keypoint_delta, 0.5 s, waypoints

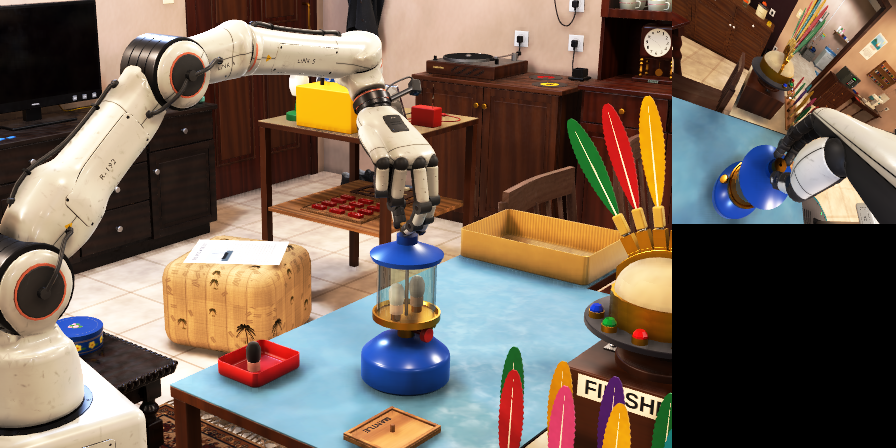R 119 480 1604, -1 100 -1, 50 0 -86, 21, tips 22 44 177, 34 87 179, 9 85 178, -15 61 79, -31 60 72. Camera 1549, 0 29 96, 100 0 0

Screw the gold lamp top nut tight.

R501499500472500483529500517t500495500i500506500m500507500r501496507l500498505
